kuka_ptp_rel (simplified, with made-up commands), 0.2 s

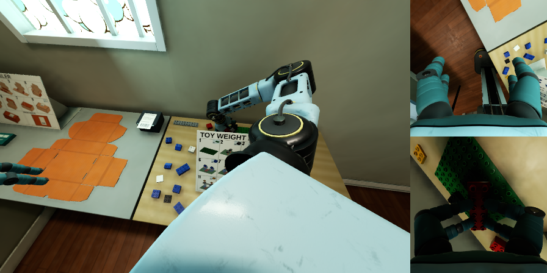R joints 65 85 -104 103 -120 74 134, 299 -524 820, -21 -39 -90, 19 88 -43, 14, tips 19 -15 109, 19 15 110, -19 15 110, -19 -15 110. L joints 111 42 -93 100 -73 98 -31, 458 152 1143, 0 0 -100, 0 -100 0, 112, tips 19 66 131, 19 -66 131, -19 -66 131, -19 66 131. Torso joints 749. Base. Head -52 54. Camera 99 -59 1440, 36 -46 -81, -79 -62 0

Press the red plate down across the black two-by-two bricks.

R: PTP_REL {A1 0.80, A2 4.58, A3 1.80, A4 -1.70, A5 8.21, A6 -3.09, A7 -0.12}
R: GRIP(0.0)
R: SET_thumb({thumb_x 0.0, thumb_y 1.2, thumb_z -1.2})
R: SET_index({index_x 0.0, index_y -1.0, index_z -1.8})
R: SET_middle({middle_x 0.0, middle_y -0.8, middle_z -1.5})
R: SET_ring({ring_x 0.0, ring_y 1.3, ring_z -1.0})
L: PTP_REL {A1 -0.01, A2 -0.10, A3 -0.01, A4 -0.11, A5 -0.01, A6 0.00, A7 -0.01}
